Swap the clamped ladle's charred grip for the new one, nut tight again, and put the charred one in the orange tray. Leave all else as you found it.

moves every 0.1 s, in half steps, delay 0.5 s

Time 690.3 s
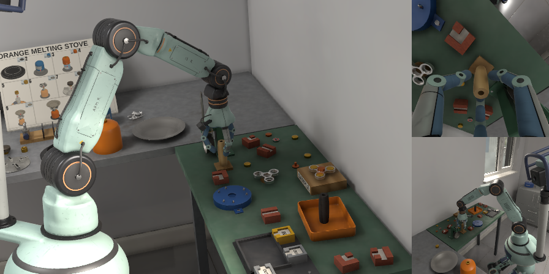C526 R488746730500600500464500593036t500473646i522513645m478513645e425637692

Rt500504498i494497497m505497497
Rt500511494i484490490m516491491
Rt500519490i475485483m525486484
Rt500521489i473484481m527485482
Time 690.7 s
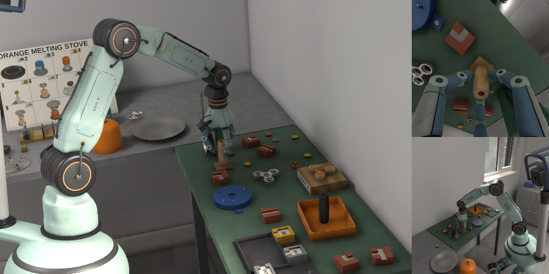C526 R488746730500600500464500593031t500476647i520511647m480512647e425637692

hold
Rm525486483
Rt500518491i476486485m522487486
Rt500515493i481488489m518490490
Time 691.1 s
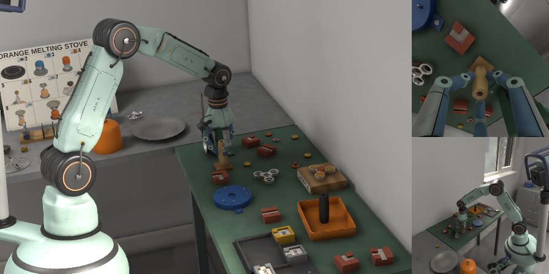C526 R488746730500600500464500593023t500481647i516510647m483510647e425637692

hold
hold
R500488500
R500472500
R500448500
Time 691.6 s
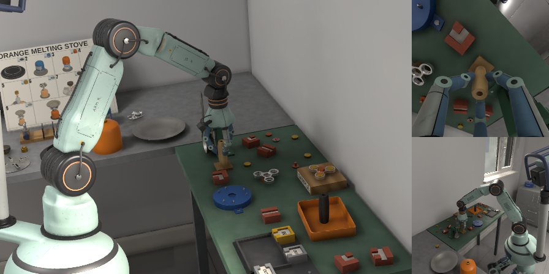C526 R488746730500600500464500593021t500481646i516509647m484509646e425637692

R500424500
R499406502
R497398503500498500500t500516492i479487487m519489489
R495394507500496500500t500518491i477486485m522488487
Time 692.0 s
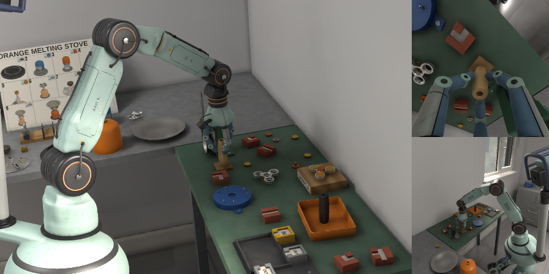C526 R488744730500600500464500593021t500481646i516509647m484509646e424637691

R493398514500492500500t500520490i475484483m524486485
R488400523499486502500t500521489i474484482m525486484
R483400530499482502500
R481400536500480500500
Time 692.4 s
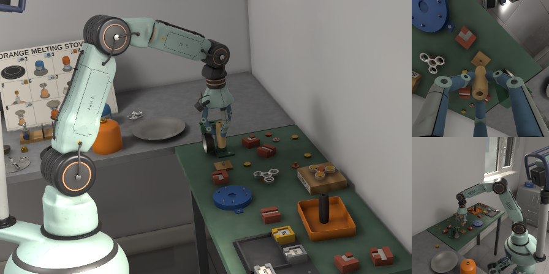C526 R488727730500600500464500593021t500481646i516509647m484509646e419633688

R480406538500480500500
R477420541500482500500
R475436546499486502500
R471464553499492502500
